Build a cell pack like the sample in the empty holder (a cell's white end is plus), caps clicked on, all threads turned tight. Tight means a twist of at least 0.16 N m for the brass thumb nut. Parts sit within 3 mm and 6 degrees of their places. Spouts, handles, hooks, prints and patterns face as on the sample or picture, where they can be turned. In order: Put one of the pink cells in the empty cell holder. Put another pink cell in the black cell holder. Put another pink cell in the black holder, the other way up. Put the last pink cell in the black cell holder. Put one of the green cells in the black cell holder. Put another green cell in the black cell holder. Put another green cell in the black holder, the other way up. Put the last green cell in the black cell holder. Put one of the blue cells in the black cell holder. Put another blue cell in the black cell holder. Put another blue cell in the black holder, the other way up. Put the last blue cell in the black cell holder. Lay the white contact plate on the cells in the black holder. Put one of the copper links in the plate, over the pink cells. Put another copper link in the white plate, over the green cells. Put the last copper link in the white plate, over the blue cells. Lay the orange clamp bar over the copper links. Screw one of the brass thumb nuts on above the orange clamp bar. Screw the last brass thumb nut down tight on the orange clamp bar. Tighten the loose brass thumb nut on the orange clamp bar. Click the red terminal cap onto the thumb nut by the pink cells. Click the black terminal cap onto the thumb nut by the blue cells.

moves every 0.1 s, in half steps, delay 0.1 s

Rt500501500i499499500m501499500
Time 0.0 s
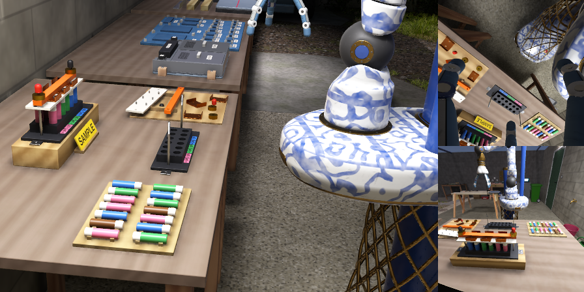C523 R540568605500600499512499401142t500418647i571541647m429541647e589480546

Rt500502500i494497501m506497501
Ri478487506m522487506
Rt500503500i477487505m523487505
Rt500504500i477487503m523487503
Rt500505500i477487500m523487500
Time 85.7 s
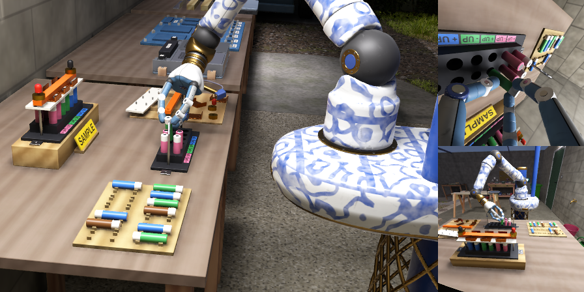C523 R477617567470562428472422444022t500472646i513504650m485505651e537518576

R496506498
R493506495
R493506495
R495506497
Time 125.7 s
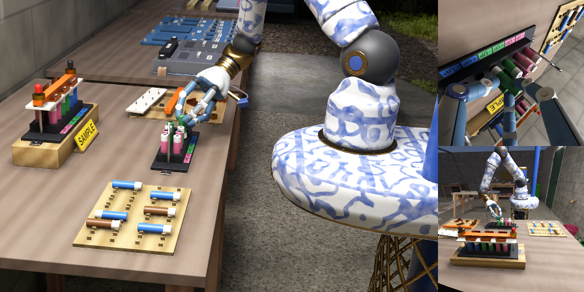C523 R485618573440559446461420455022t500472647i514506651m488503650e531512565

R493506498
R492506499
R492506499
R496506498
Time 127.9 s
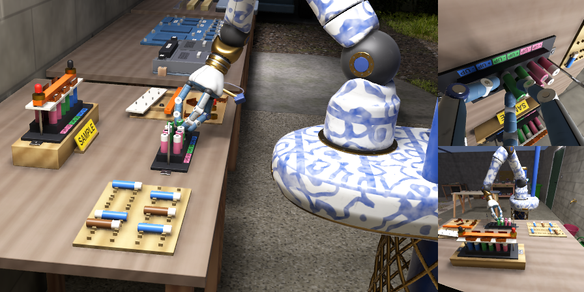C523 R485623574454580462446441440023t500472647i514511651m488505650e527506553

R505502503
R504504502
R503506500
R503506500
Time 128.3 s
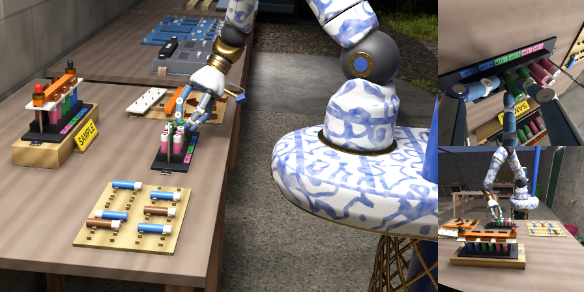C523 R486623574454581462445441440022t500472647i513509651m487503650e527506553

R501504502
hold
hold
Rt500487500i503501498m494504500
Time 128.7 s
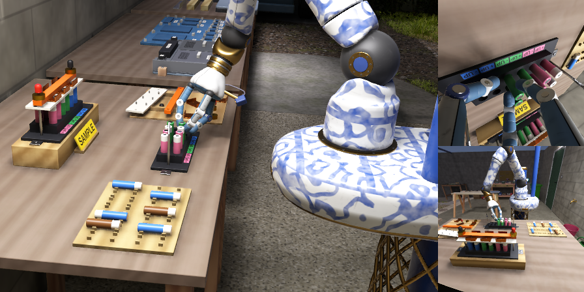C523 R486624574454581462445441440022t500472647i513509651m487503650e527506554

Rt500473501i510502499m490506500
Rt500473500i511502499m491505499
Rt500480499i510503498m494504500
Ri500501497m500502499
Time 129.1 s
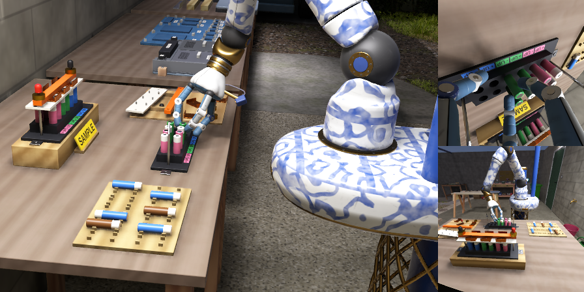C523 R486624574454581462445441440052t500445647i522510650m479508649e527506554

Ri496500497m503501498
Ri495499499m503501498
hold
hold
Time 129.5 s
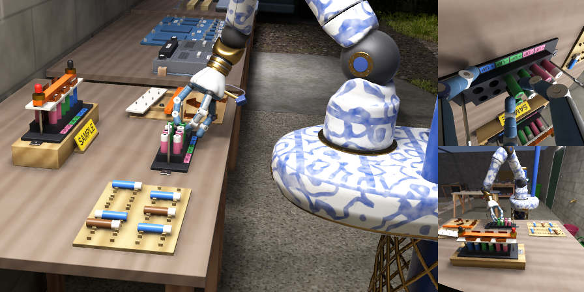C523 R486624574454581462445441440053t500439646i519511647m482510647e527506554

R500482500
R499460498500502497500
R498432494503506495500
R494414487508508491500
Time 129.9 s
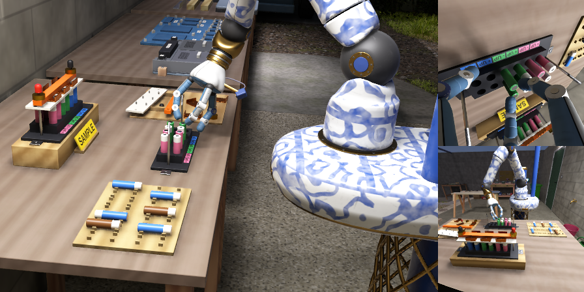C523 R486616574455582464443443441053t500439646i519510647m482510647e531501549

R488412466513510484500
R479428440515510477500
R469454412518510475500
R462476389520510474500
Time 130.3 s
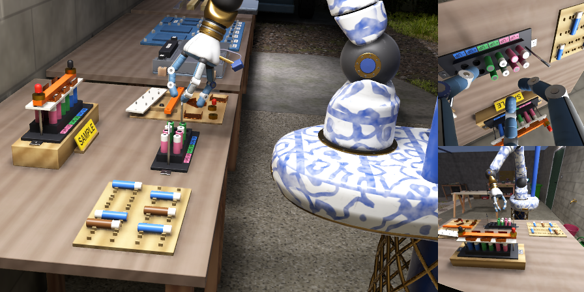C523 R484602565464590475433457440053t500439646i518510647m482510647e539491535

R457490380518510475500
R454498377514514476500e493500421
R454510380511520478500
R454522380509524482500
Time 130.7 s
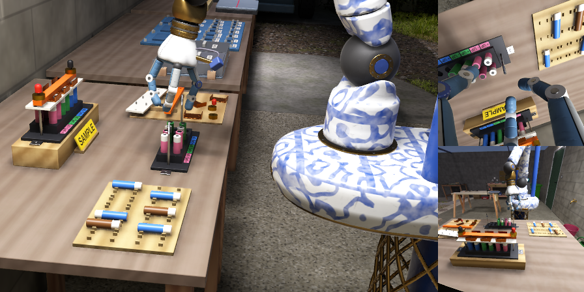C523 R474601537483598491419481444053t500439646i518510647m482510647e541488513

R452530384506530485500
R454536386506534488500
R454538386502538490500e459548412
R455538387501542494500
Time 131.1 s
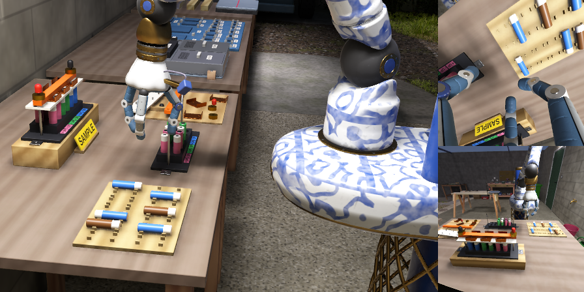C523 R466608515491600498408491461053t500439646i518510647m482510647e534494500

R453540389499546496500
R456540392499544496500
R462542405499540496500
R470542422497534497500
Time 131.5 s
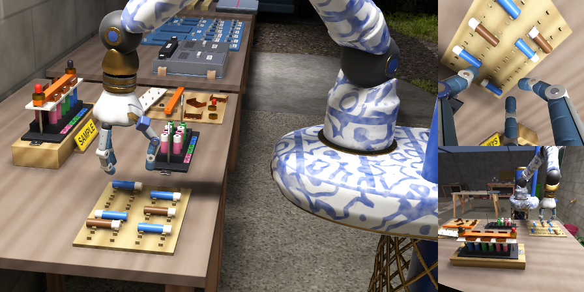C523 R456618489497600501400497496053t500439646i518510647m482510647e525510479

R479538445497524497500
R488530466497514497500
R495518484497508500500
hold
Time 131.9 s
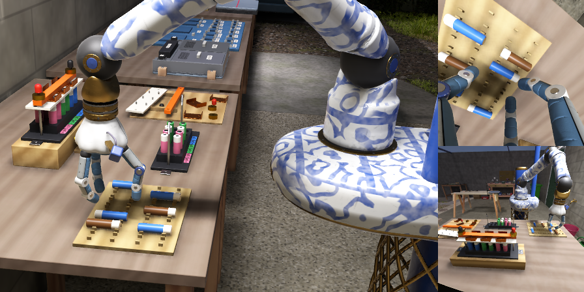C523 R453624480500600501400500509053t500439646i518510647m482510647e521518474

hold
hold
R499514498
R499528496
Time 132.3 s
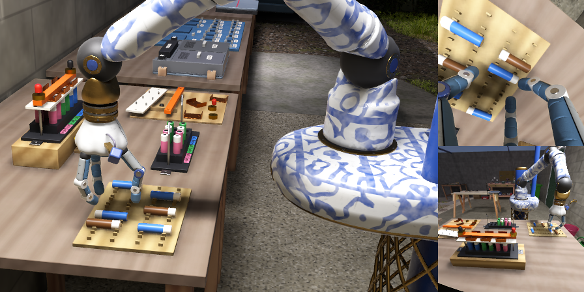C523 R453626480500600500400500509053t500439646i518510647m482510647e521518474

R497530497e490522490
R497524500
R494514502
R488506502
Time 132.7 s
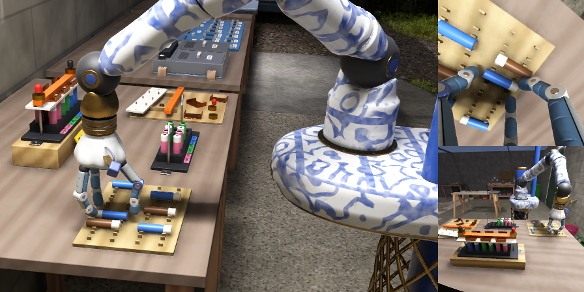C523 R452631480500600500400500509053t500439646i518510647m482510647e519522473

R477502503
R467500504
R463500505
R468498502500500497500
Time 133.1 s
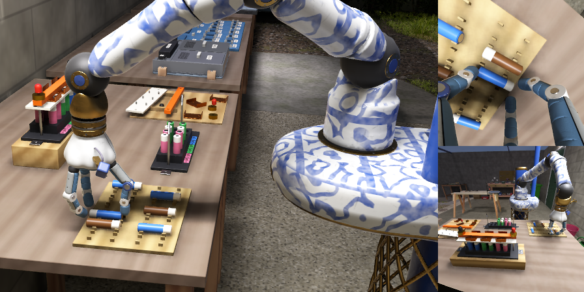C523 R446631480500600500400500509053t500438646i518510647m482510647e515526474

R494496499499500486500
R519496498497500474500
R517500499496500467500
R504506499497500464500
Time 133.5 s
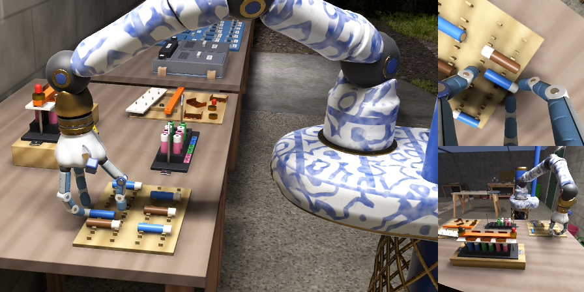C523 R447630480516599499402516509053t500438646i518510647m482510647e509532478

R496510501497500464500
R494512499496502467500
R497510500496502473500
R500510500498500481500
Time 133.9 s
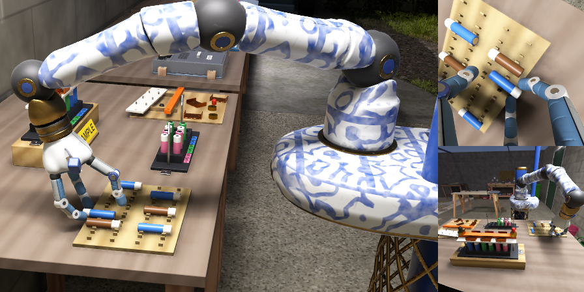C523 R447632480537593497408538509053t500438646i518510647m482510647e501545484

R501506502498500488500
hold
hold
hold
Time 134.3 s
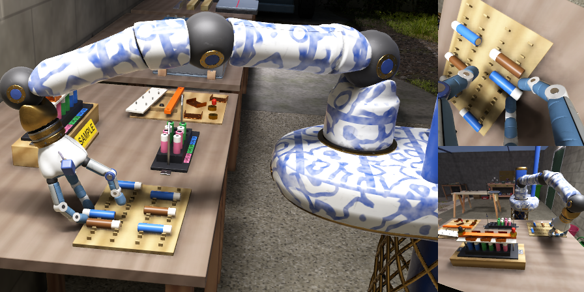C523 R447633480544590496411544508053t500438646i518510647m482510647e497553489

Ri499501499
R503498503
hold
Ri501500500
Ri501500501
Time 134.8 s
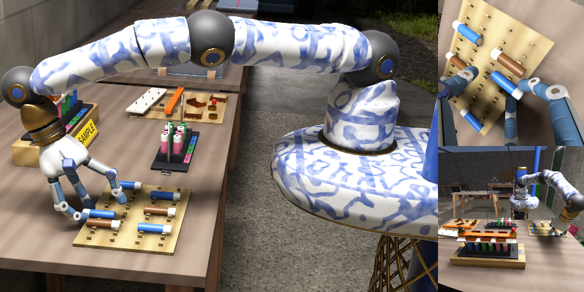C523 R447632481544590496411544508053t500438646i518511646m482510647e498553489

hold
Rt500515500i492495501m508496500
Rt500527501m509495501
Rt500525500i490494499m510495499
Rt500519499i489494498m511495498
Ri488495497m514495496
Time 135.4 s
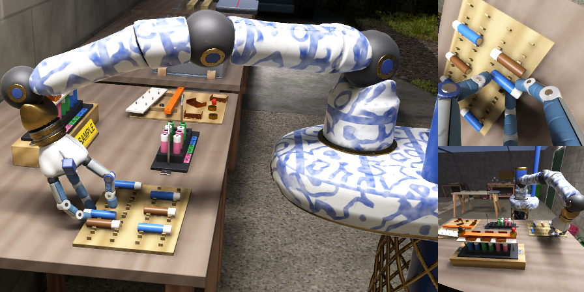C523 R447632481544590496411544508029t500464647i514506649m486506649e498553489

Rt500505500i485496496
Ri484498495
Rm513498495
hold
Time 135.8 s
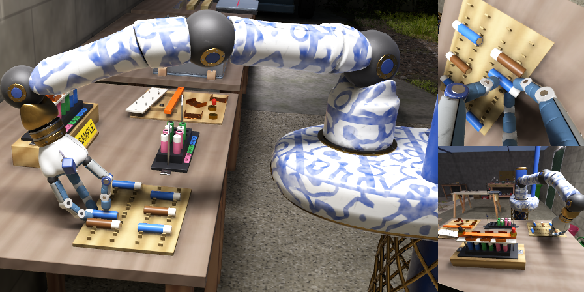C523 R447632481544590496411544508022t500472647i513504650m486504650e498553489

hold
R500492500
R501480502500498500500
R504462512501494504500
R507448525500488510500
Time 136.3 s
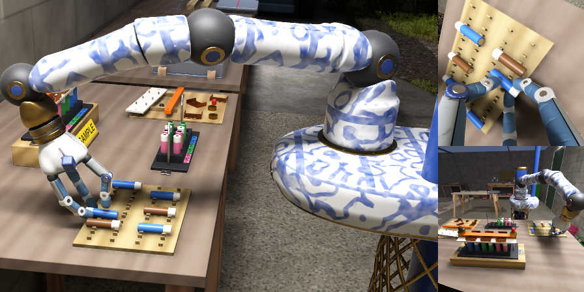C523 R447630481544590496410544507022t500472647i513504650m486504650e499548488

R516438551499476521500e544392472
R525434578498464530500
R533432594498456535500
R536434605495452538500
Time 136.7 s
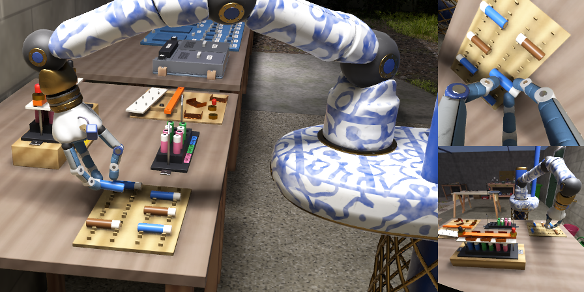C523 R451617494527596502404527488022t500472647i513505650m486504650e511522485

R539436608490448539500
R540438609489448537500
R538438613483450537500e577406595
R537440612480450532500
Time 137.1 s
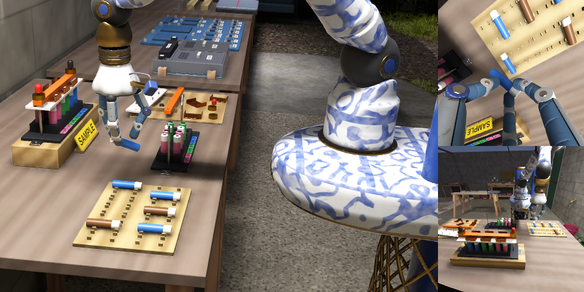C523 R458604516497600498412496452022t500472647i513504650m486504650e529497501

R537448612476450530500
R538458613473450527500
R536478618472450526500
R535498616469450522500e469526595
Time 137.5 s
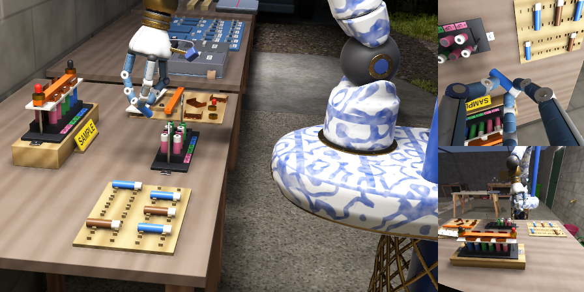C523 R465593540479594474439466428022t500472647i513504650m486504650e536490524

R532518613467452519500e445552604
R531530611464452516500e438574617
R530538613464452513500
R529542608465454511500
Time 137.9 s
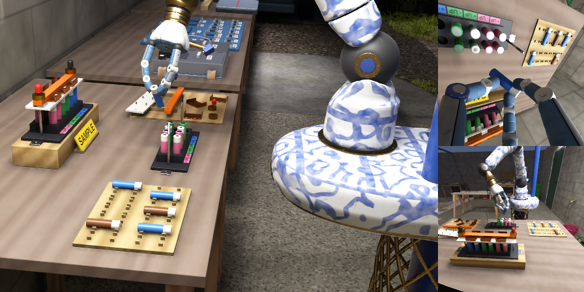C523 R472597563481581444473441424022t500472647i513504650m486504650e524505548

R525548588467458506500
R519554565470464504500
R509560534478474502500
R504562512487486500500e496574542
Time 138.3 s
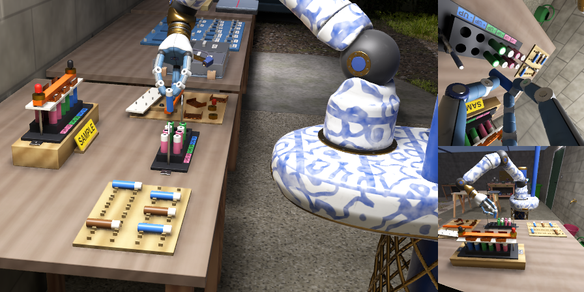C523 R477606580496564423497423436022t500472647i513504650m486504650e519531569

R502550499
R502536499
R499520498
hold
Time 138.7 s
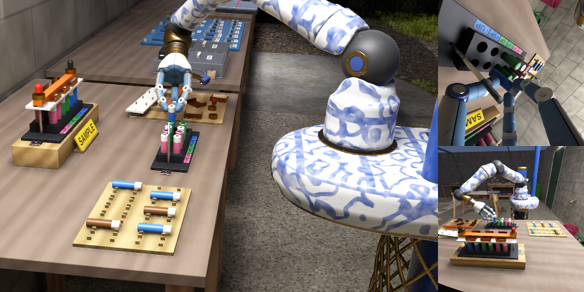C523 R477616581499561421499421439022t500472647i513504650m486504650e518537573

hold
hold
R503504500
R507508502500498500500
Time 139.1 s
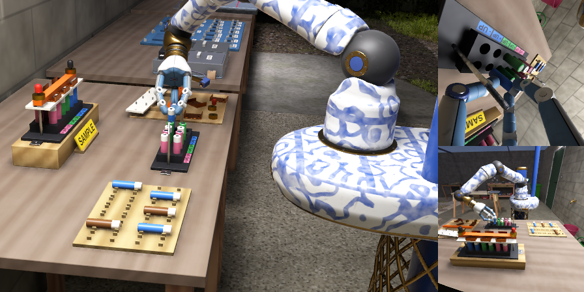C523 R477617581499562421499421438022t500472647i513504650m486504650e518537573

R507510502
R503508500
R499506498
R496506495
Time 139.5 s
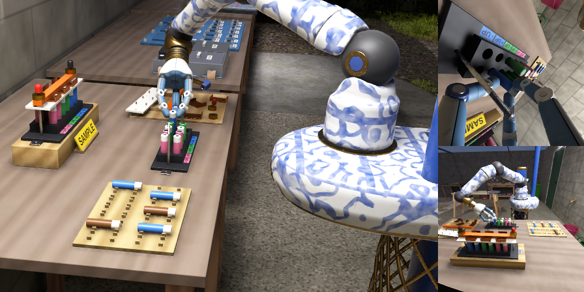C523 R478619581499561421500421439022t500472647i513504650m486504650e518539573

R495506491
R495506491
R497506497
R501506502
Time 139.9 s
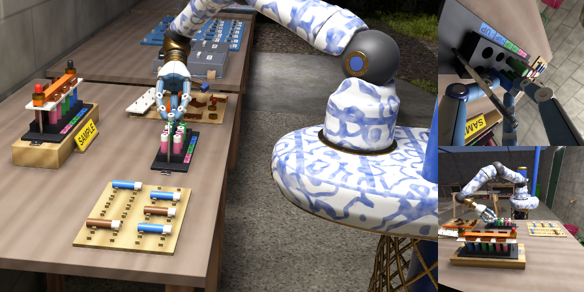C523 R477620580500561421499421439022t500472647i513505650m486504650e518539573

hold
hold
hold
R501498504514500501500
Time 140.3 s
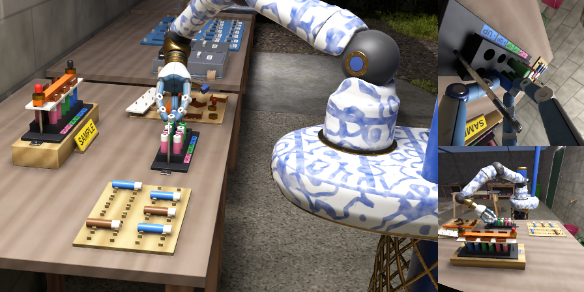C523 R477620580499561421499421439022t500472647i513505650m486504650e518539573

R503498510528500500500
R503500510533500499500
R501502507533500499500
R501502504534500501500
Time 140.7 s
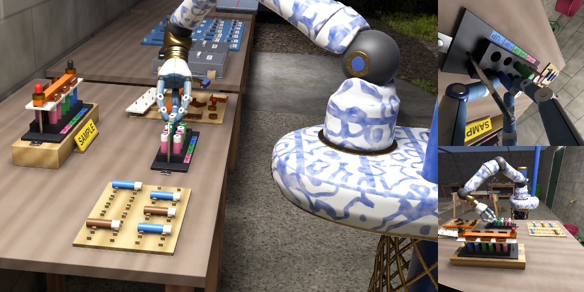C523 R478621582499577436499436423021t500472647i512505650m486504650e517529566

R500502500534500501500
R500500497533498499500
R499500496530498499500
R500500497520500499500
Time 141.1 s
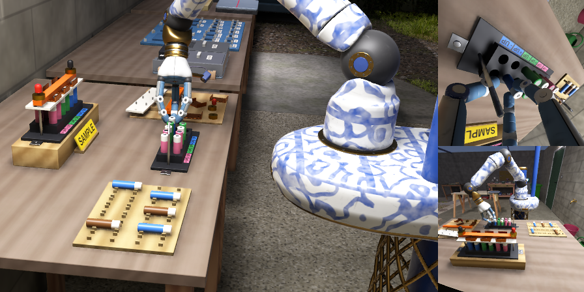C523 R478622582499590456499456410021t500472647i511505650m486504650e517519556

hold
R498500501503500500500
hold
hold
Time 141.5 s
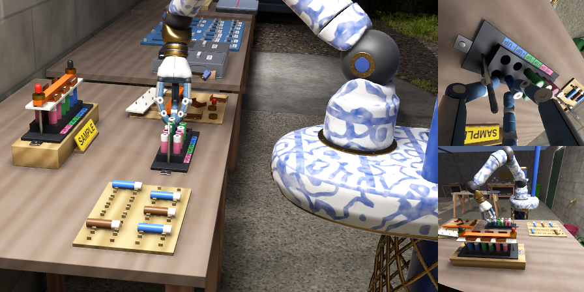C523 R478623582499592460499460408021t500472647i511505650m486504650e517517554

Rt500487500i504503501m496503501
Rt500473501i507504500m493504500
Rt500473500i509506500m490506500
Rt500480499i506504500m493504500
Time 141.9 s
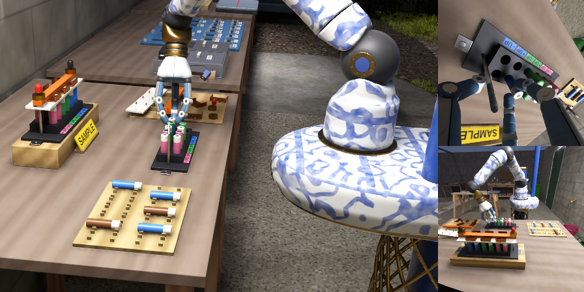C523 R478623582499592460499460408045t500448648i517509650m481507650e517517554

Ri501501499m500502499
Ri499500498m503501498
Ri499500497m504501497
hold
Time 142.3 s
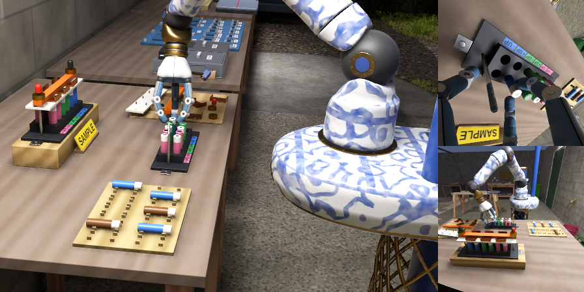C523 R478623582499592460499460408053t500439647i518510649m481509649e517517554

hold
hold
hold
R502496499
R502482499
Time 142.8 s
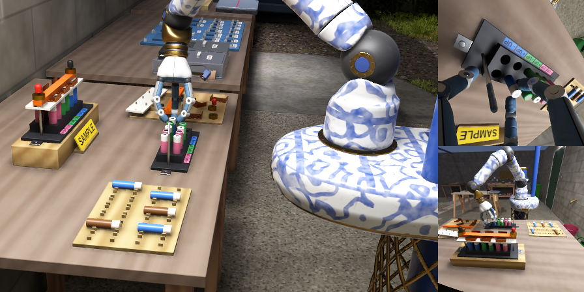C523 R478623582499592460499460408052t500439647i518510647m482510647e517517554

R499462498500498500500
R498436494502490499500e508472475
R499418486504480499500
R498420460508470501500
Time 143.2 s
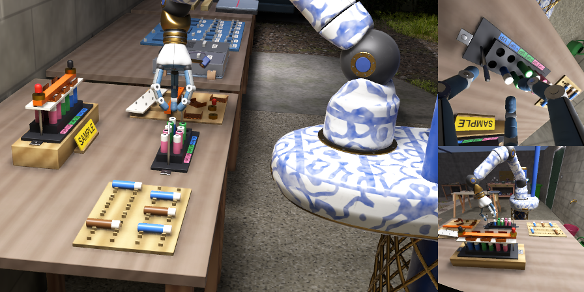C523 R478610580502592461506461408052t500439647i518510647m482510647e519511549

R498436434511462501500
R497460404510460502500
R498482386510460502500
R499492378510458502500
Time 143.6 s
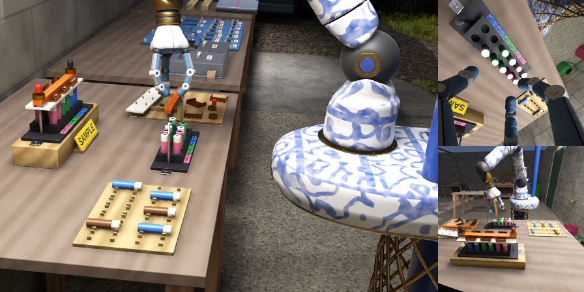C523 R478601562510595471533470411052t500439647i518510647m482510647e526499535

R499494375510458502500e526470430
R499502375508458504500e524474434
R502512375508460507500e521480444
R504522378508460507500e518486449
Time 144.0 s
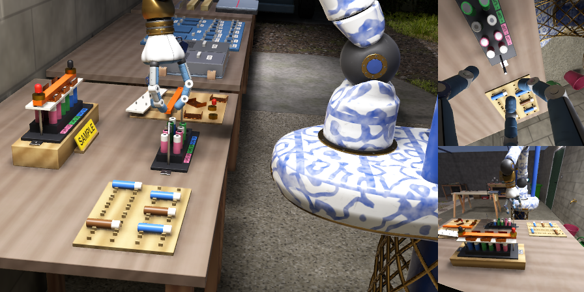C523 R478601538514597481558477422052t500439647i518510647m482510647e530495524

R507530378508460507500e512492451
R508534380506460508500e508496452
R507534378506458511500
R508534377506458511500
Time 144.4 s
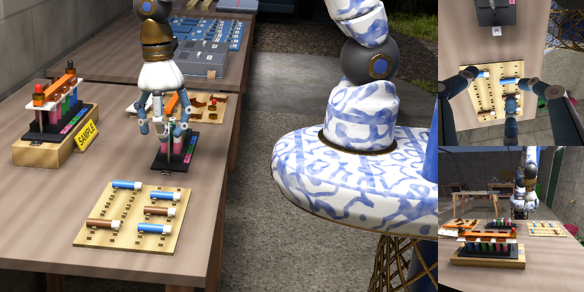C523 R480608512512599492580485442052t500439647i518510647m482510647e533492513

R510534379505460509500
R509536382503460510500
R509536387502460512500
R506538400500464510500
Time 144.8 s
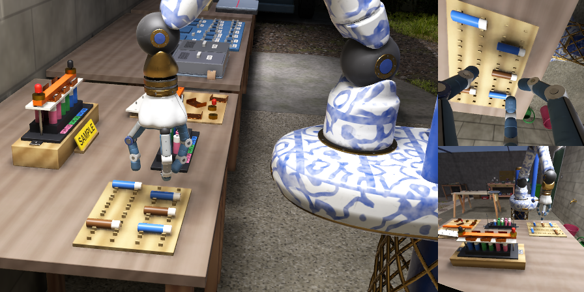C523 R482616483505600499596495472052t500439647i518510647m482510647e532495500

R504540417501470507500e488524450
R501538440501478507500
R501530463499484506500
R500516484498492504500
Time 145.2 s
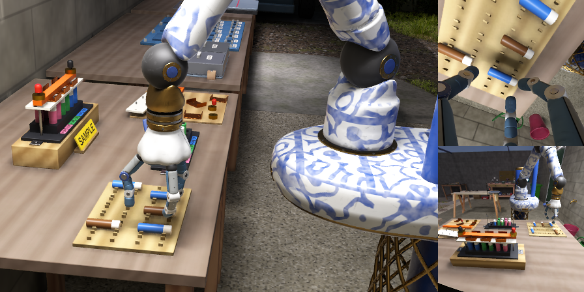C523 R482624470501600501599499488052t500439647i518510647m482510647e530499492

hold
hold
hold
hold
R503514503
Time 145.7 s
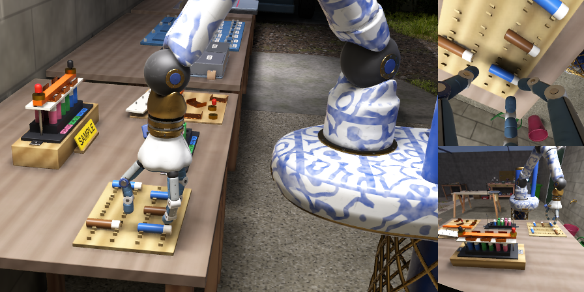C523 R482625469500600500600500491052t500439647i518510647m482510647e529500491

R504528505
R505530503
R506524501
R508514501
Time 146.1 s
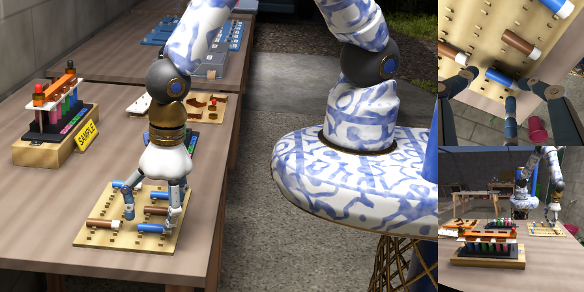C523 R483630469500600500600500491052t500439647i518510647m482510647e527502490

R510506500
R517500499
R524498498
R527500496
